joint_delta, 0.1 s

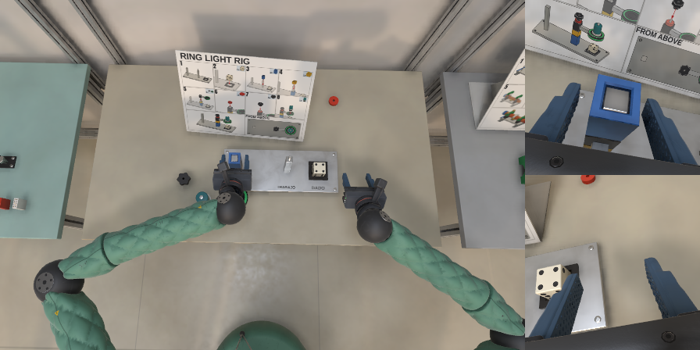R joints 74 55 -67 118 -138 75 60, 846 -262 119, 78 1 -63, 2 -100 0, 62. L joints 82 41 -79 111 32 -78 -107, 891 121 119, 83 2 -55, 2 -100 0, 62. Torso joints 533. Base. Camera 587 29 1106, 25 0 -97, 4 -100 1

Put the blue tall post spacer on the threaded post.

L500500500500500500500460 B500500500
